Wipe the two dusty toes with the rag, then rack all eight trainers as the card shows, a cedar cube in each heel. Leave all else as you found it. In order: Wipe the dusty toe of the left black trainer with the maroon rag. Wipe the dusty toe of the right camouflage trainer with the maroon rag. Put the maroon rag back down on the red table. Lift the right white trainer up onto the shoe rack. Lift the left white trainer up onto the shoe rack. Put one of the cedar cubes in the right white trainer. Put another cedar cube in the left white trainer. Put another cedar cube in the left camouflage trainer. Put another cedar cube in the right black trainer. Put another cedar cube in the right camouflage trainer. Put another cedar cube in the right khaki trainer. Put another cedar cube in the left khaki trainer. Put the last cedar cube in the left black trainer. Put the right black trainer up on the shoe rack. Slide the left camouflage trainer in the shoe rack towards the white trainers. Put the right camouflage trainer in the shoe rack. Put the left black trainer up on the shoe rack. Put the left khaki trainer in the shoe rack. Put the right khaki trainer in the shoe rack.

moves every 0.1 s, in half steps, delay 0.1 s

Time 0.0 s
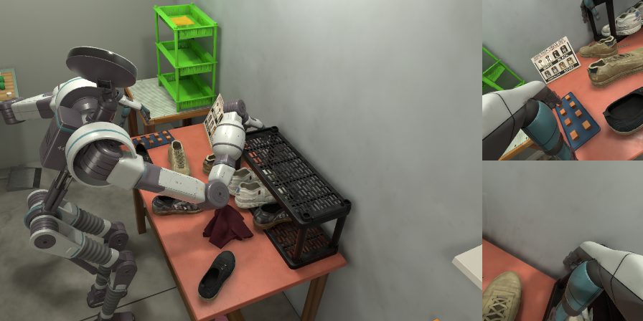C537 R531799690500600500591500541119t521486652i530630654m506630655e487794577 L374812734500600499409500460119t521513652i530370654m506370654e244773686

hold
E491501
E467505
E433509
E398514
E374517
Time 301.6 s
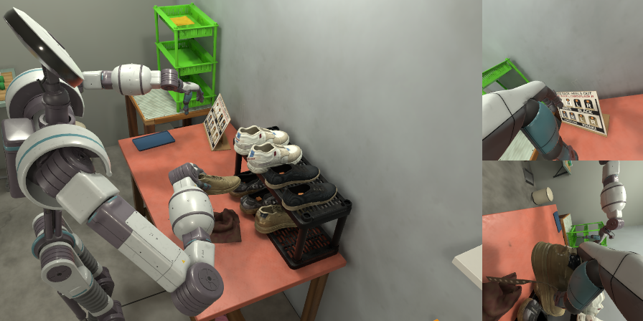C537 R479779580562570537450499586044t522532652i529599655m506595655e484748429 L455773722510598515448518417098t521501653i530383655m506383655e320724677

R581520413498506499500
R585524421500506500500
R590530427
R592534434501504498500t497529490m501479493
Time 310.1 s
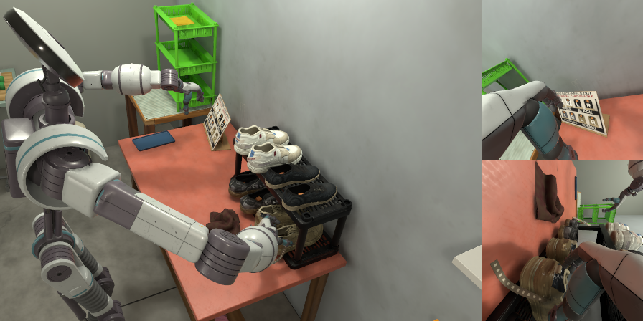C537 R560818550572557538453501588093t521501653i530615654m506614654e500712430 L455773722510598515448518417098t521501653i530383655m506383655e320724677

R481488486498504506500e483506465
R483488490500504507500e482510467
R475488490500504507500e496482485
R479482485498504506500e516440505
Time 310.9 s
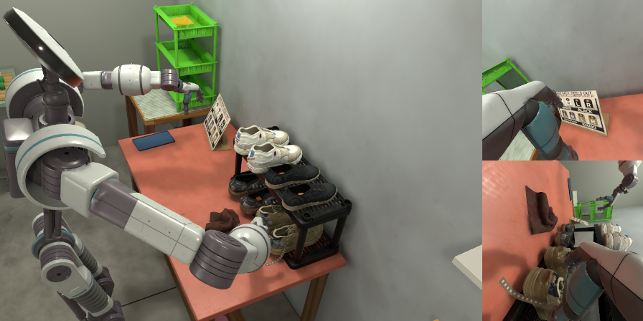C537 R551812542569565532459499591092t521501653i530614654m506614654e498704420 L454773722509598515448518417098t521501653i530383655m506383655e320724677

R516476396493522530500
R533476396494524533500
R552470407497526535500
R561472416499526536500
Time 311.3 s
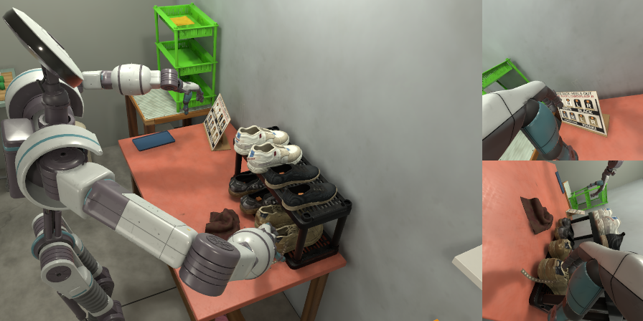C537 R554808522558579519474495597092t521501653i530614654m506614654e493695409 L454772721510598515448518417098t521501653i530383655m506383655e320724677

R565470421500524534500e477498466
R568464423501524533500e485490479
R568460423504524532500e489488485
R569460422505526531500e493492490
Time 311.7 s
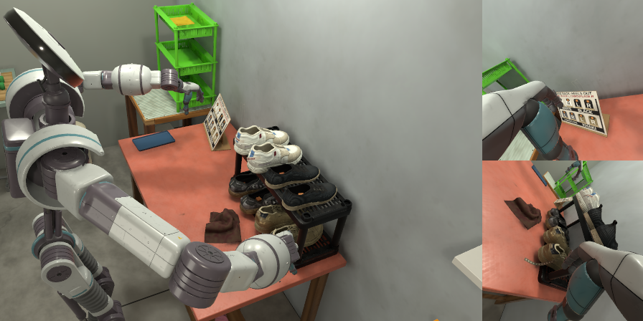C537 R566802505540591512493490599092t521501653i530614654m506614654e488694401 L455773722509598515448518417098t521501653i530383655m506383655e320724677

R569462419507524532500e496494495
R570456420508524530500e500494497
R567448415508524530500e500492497
R559444415509524529500e496498495
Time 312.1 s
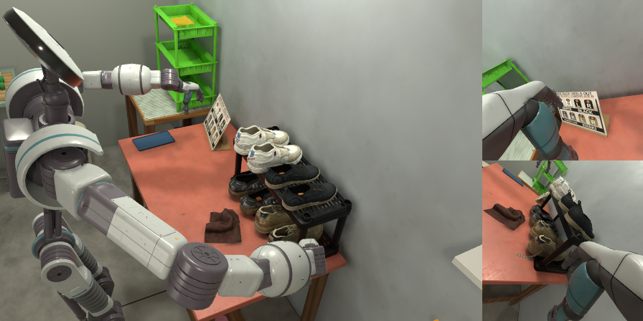C537 R578794491523597511510486598092t521501653i530614654m506614654e487693400 L455773722510598515448518417098t521501653i530383655m506383655e320724677

R542428424510522524500e487494483
R519424440509518519500e483486475
R501432464506510512500
R495442486
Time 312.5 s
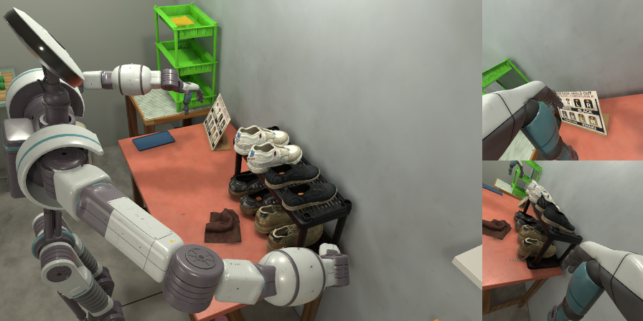C537 R586779474506598516529483594092t521501653i530614654m506614654e485692397 L455773721509598515448518417098t521501653i530383655m506383655e320724677

R494466498
hold
R500500500499500502500
hold
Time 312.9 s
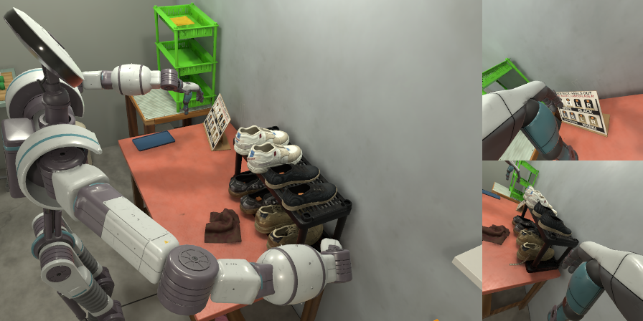C537 R585773474505598517529482594092t521501653i530614654m506614654e482689394 L454773722509598515448518417098t521501653i530383655m506383655e320724677

hold
hold
hold
hold
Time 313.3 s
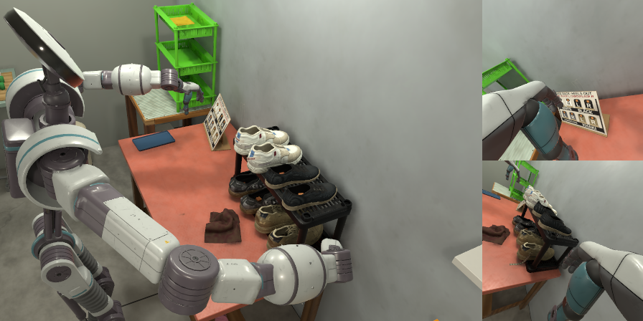C537 R585773473505598517530483594092t521501653i530614654m506614654e483689394 L455773722509598515448518417098t521501653i530383655m506383655e320724677

hold
hold
hold
hold
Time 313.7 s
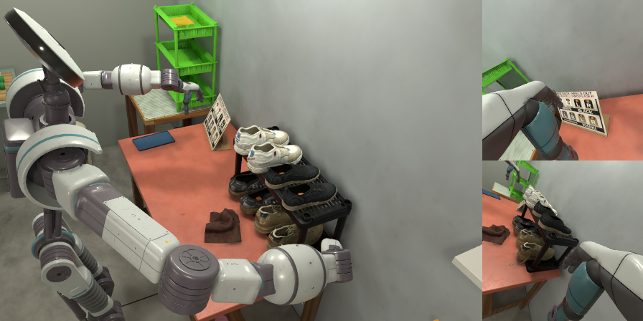C537 R585773473505598517530483594092t521501653i530614654m506614654e483689394 L455773722509598515448518417098t521501653i530383655m506383655e320724677

hold
hold
hold
hold
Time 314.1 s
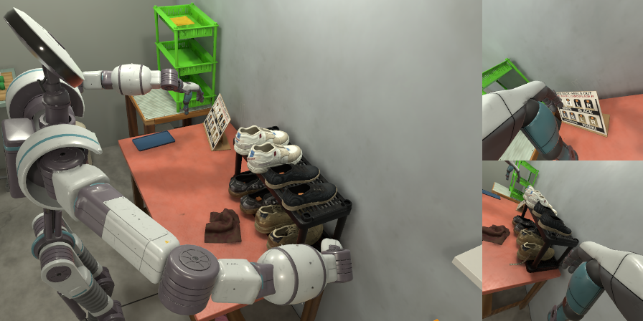C537 R585773473505598517530483594092t521501653i530614654m506614654e483689394 L455773722509598515448518417098t521501653i530383655m506383655e320724677

done
